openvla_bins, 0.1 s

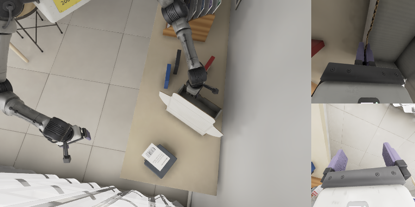R -351 164 951, 10 39 92, -93 35 -4, 94. L 210 -55 1135, 11 43 90, -59 75 -28, 3. Camera 1891, 3 -33 -94

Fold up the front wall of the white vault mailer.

128 128 128 128 128 128 255 120 129 128 129 123 114 1
